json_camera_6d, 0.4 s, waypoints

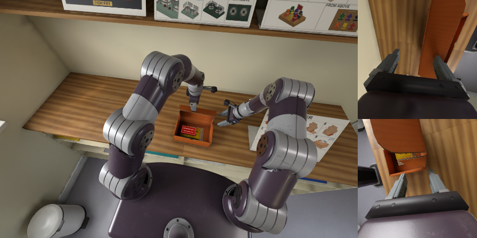R 255 4 850, -44 29 85, 28 -86 43, 57. L 97 -99 807, 12 33 93, -26 92 -29, 88. Base. Head 12 58. Camera 907, 0 -53 -85
{"right": {"position": [0.255, 0.004, 0.850], "rotation": [-0.856, -0.425, -0.294, 0.277, -0.858, 0.432], "gripper": 0.057}, "left": {"position": [0.097, -0.099, 0.807], "rotation": [0.957, 0.209, -0.201, -0.263, 0.919, -0.293], "gripper": 0.088}, "base": [0.000, 0.000, 0.000], "head": [0.207, 1.006]}

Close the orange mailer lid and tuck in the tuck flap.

{"right": {"position": [0.267, 0.003, 0.841], "rotation": [-0.863, -0.420, -0.281, 0.275, -0.857, 0.436], "gripper": 0.057}, "left": {"position": [0.097, -0.099, 0.808], "rotation": [0.957, 0.208, -0.202, -0.262, 0.920, -0.292], "gripper": 0.088}, "base": [0.000, 0.000, 0.000], "head": [0.207, 1.006]}
